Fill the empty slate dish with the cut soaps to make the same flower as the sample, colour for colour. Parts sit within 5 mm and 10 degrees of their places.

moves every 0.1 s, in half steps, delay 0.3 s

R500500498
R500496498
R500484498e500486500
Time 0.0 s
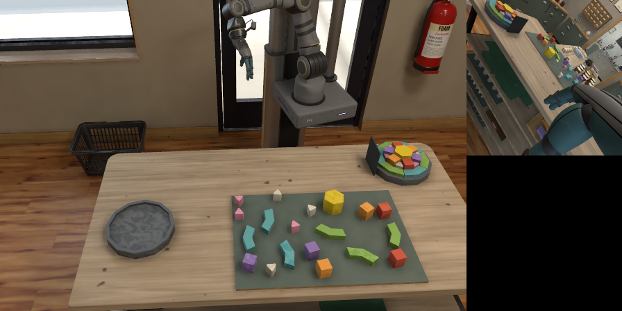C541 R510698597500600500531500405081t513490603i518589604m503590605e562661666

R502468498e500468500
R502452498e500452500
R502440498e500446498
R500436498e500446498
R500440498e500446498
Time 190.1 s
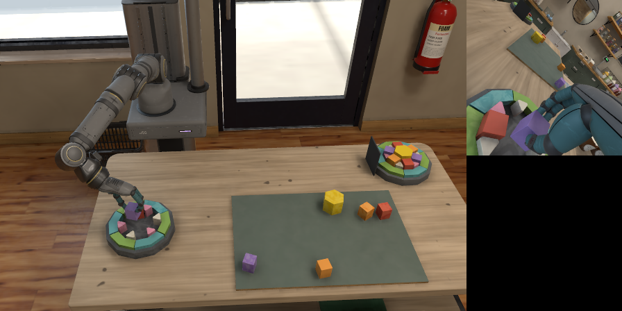C541 R428720448513599497597487478027t513520604i520559605m506559605e421667525

R498534500t500511498m499494499
R498534500
R498532502
R500528500
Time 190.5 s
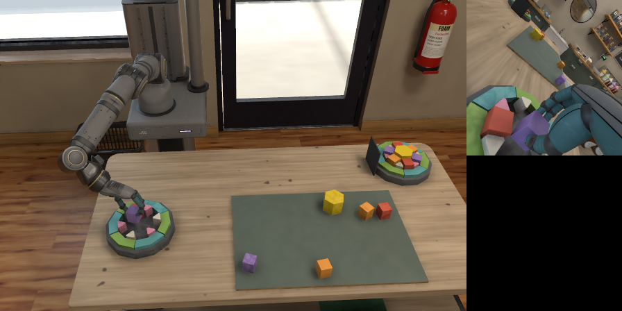C541 R428725448514599496596486476027t513520604i520559605m506559605e421667525

R500520500
R500514500
R500510500
hold
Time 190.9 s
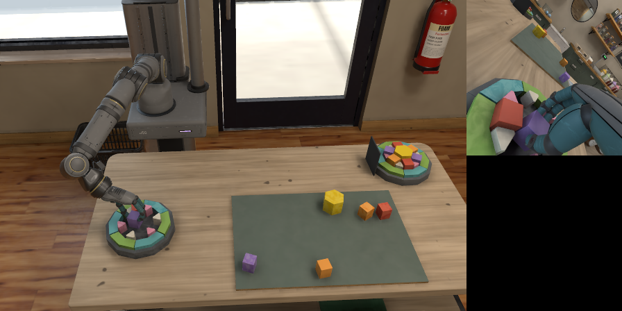C541 R428730448514599496596486476027t513519604i520559605m505559606e421668525

hold
hold
R498500500
R496498502498498502500
R494498502498496502500
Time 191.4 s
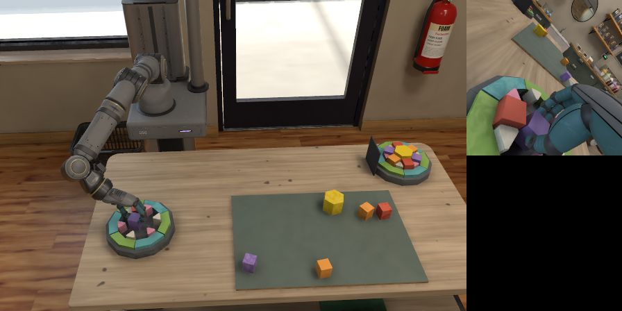C541 R428731448514599496596486476027t513520604i520559605m505559606e421669524

R490498503
R488498503
R486498503
R486498503
R484498503
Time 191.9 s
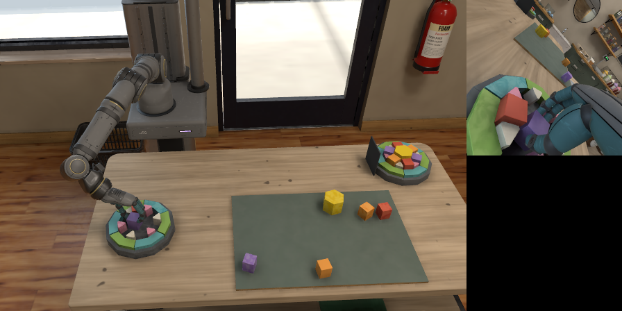C541 R427731449513599496597486478027t513520604i520559605m505559606e421669524

R484498505
R484498505
R486498505
R486500503
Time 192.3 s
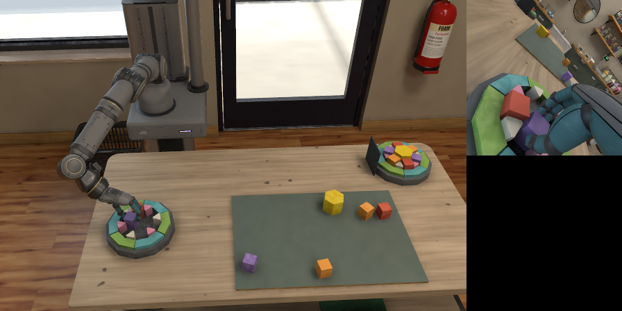C541 R425731449513599496597486478027t513520604i520559605m505559606e420669525

R486500503
R486500503
R486500503
R488500503
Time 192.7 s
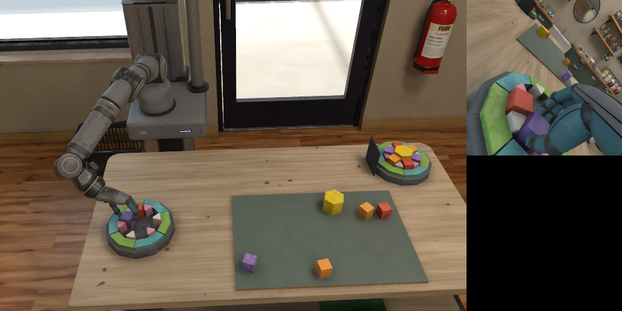C541 R422731450513599496597486478027t513520604i520559605m505559606e419669525

R492502504
hold
hold
R498500500
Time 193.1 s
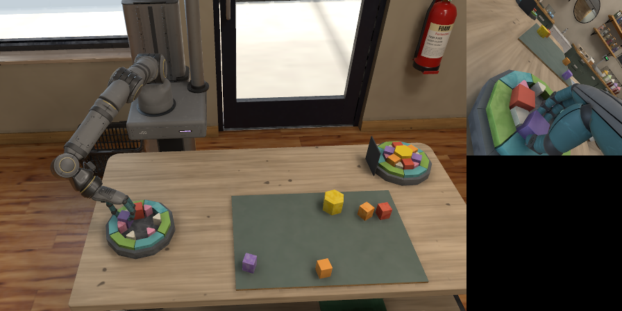C541 R420731450513599496597486478027t513520604i520559605m505559606e418669525

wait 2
Rt500508498i500496499m500495498
Rt500503500i500499500m500498500
Rt500499500i500501500m500501500
Rt500498500i500501500m500501500
Rt500498500i500502500m500502500
R500498500t500497500i500502500m500502500
R500480498500502500500t500495500i500506500m500507500
R500462494502508500500t500494500i500507500m500507499
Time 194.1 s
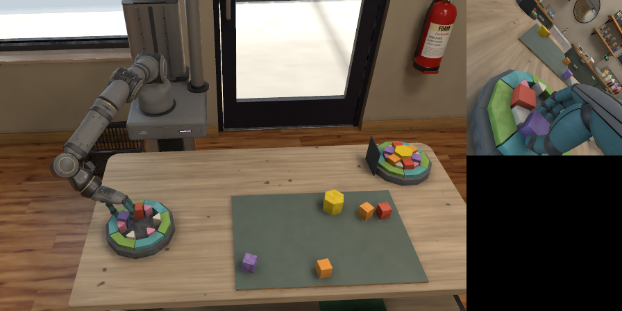C541 R420731450513599496597486478030t513518604i520561605m505561606e417669525

R499456476510530499500t500495500i500504500
R500464458518556497500i500502500
R499478446524574493500
R499488444524582491500t500499500e520498499
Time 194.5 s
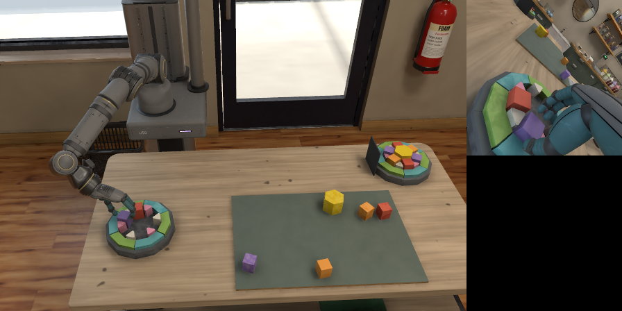C541 R420728450513599496596487475041t513513604i520567605m505567606e417668525

R497494448523584489500
R496498452523584487500
R496500456521584485500
R496500458519584481500
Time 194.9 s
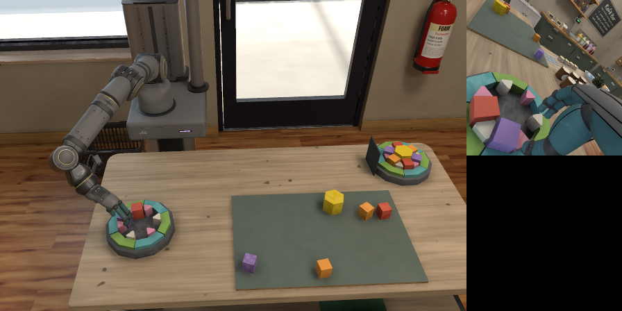C541 R420724442516599504578490438045t513511604i520568605m505568605e418667525

R496500460515584479500
R496500462511584477500
R496502464509584476500
R498504464507584476500e546490508
